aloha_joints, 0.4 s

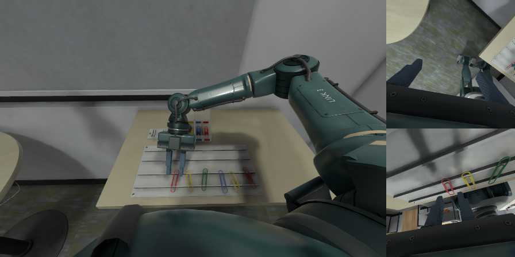R joints 94 33 -110 101 -48 72 -97, 332 -62 43, -56 32 -76, -49 -87 0, 28. L joints -8 137 20 84 136 -101 11, 389 395 374, 0 0 -100, 0 -100 0, 110. Torso joints 373. Base. Head -22 44. Camera 105 -31 443, 67 -27 -69, -38 -93 0
[-0.135, 2.388, 0.357, 1.469, 2.375, -1.755, 0.189, 1.00, 1.632, 0.581, -1.920, 1.759, -0.837, 1.254, -1.701, 0.26, 0.373, 0.000, 0.000, 0.000, -0.389, 0.768]

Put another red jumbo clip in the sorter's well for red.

[-0.134, 2.388, 0.357, 1.470, 2.375, -1.755, 0.190, 1.00, 1.586, 0.560, -1.932, 1.725, -0.866, 1.241, -1.734, 0.26, 0.373, 0.000, 0.000, 0.000, -0.386, 0.767]
